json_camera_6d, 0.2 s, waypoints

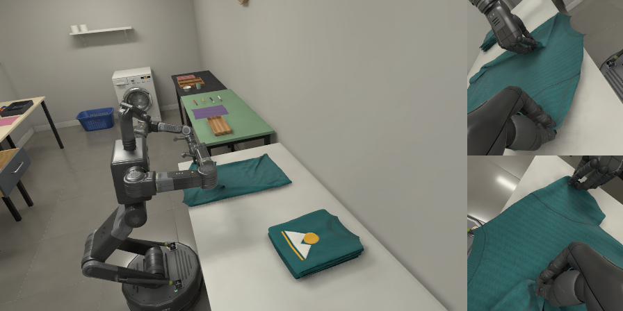R -194 150 1717, 10 99 8, -5 -8 100, 0, tips 14 38 126, 20 51 126, 4 52 126, -13 47 122, -28 49 109. L -268 45 1941, 7 86 50, -49 -40 77, 0, tips 14 -38 126, 23 -51 126, 4 -52 125, -13 -47 122, -28 -49 109. Base. Camera 1817, -7 -86 -50
{"right": {"position": [-0.194, 0.150, 1.717], "rotation": [-0.994, 0.101, -0.046, -0.054, -0.080, 0.995], "gripper": 0.000, "thumb": [0.014, 0.038, 0.126], "index": [0.020, 0.051, 0.126], "middle": [0.004, 0.052, 0.126], "ring": [-0.013, 0.047, 0.122], "little": [-0.028, 0.049, 0.109]}, "left": {"position": [-0.268, 0.045, 1.941], "rotation": [-0.871, 0.298, -0.391, -0.486, -0.405, 0.775], "gripper": 0.000, "thumb": [0.014, -0.038, 0.126], "index": [0.023, -0.051, 0.126], "middle": [0.004, -0.052, 0.125], "ring": [-0.013, -0.047, 0.122], "little": [-0.028, -0.049, 0.109]}, "base": [0.000, 0.000, 0.000]}

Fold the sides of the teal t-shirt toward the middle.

{"right": {"position": [-0.195, 0.153, 1.723], "rotation": [-0.994, 0.101, -0.046, -0.055, -0.079, 0.995], "gripper": 0.000, "thumb": [0.017, 0.061, 0.117], "index": [0.020, 0.038, 0.121], "middle": [0.004, 0.046, 0.123], "ring": [-0.013, 0.048, 0.121], "little": [-0.028, 0.049, 0.109]}, "left": {"position": [-0.268, 0.045, 1.941], "rotation": [-0.871, 0.299, -0.390, -0.486, -0.405, 0.774], "gripper": 0.000, "thumb": [0.017, -0.062, 0.117], "index": [0.020, -0.039, 0.121], "middle": [0.005, -0.047, 0.123], "ring": [-0.013, -0.047, 0.122], "little": [-0.028, -0.049, 0.109]}, "base": [0.000, 0.000, 0.000]}
